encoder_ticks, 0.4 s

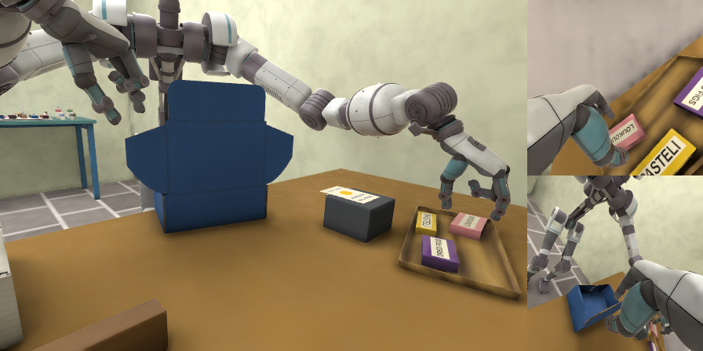R joints 87 33 -46 73 116 -107 -94, 731 -157 257, -6 34 -94, -70 66 28, 23, tips 21 28 153, 22 88 155, 9 55 93. L joints 74 36 -30 59 22 -68 27, 928 543 63, -7 14 -99, -91 -41 0, 47, tips 21 -12 153, 21 -104 155, 8 -54 93. Torso joints 467. Base. Camera 1323 -150 276, -89 40 -24, 40 92 4
3035,2426,1530,2884,3364,826,980,23,21,28,153,22,88,155,9,55,93,2889,2458,1702,2719,2294,1275,2361,47,21,-12,153,21,-104,155,8,-54,93,467,0,0,2048

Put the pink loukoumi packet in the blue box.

3034,2426,1530,2884,3364,826,980,23,21,28,153,22,88,155,9,55,93,2875,2447,1701,2696,2282,1308,2366,34,21,-22,153,21,-96,155,8,-55,94,467,0,0,2048
